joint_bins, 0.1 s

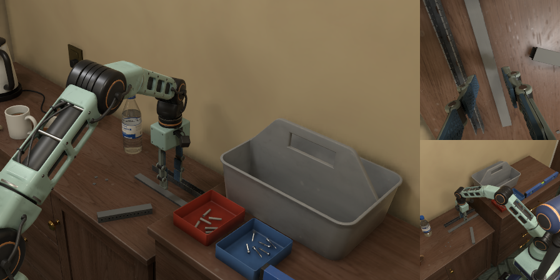R joints -12 55 9 65 -8 60 -68, 641 191 70, 2 1 -100, -100 0 -2, 43. Torso joints 331. Camera -204 -720 922, 64 58 -50, 69 -73 4

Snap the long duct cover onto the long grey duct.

128 128 128 129 128 127 128 79 128
